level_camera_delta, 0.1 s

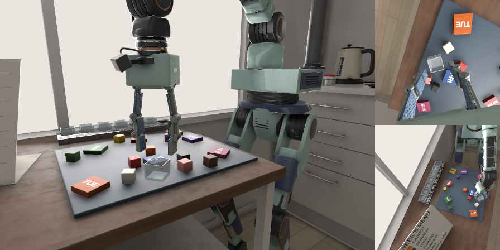R -68 150 473, 1 100 0, -95 0 31, 62. Base. Camera 235, 0 23 97, 100 0 0

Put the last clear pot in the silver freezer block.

R501501493500499500500 B500500500
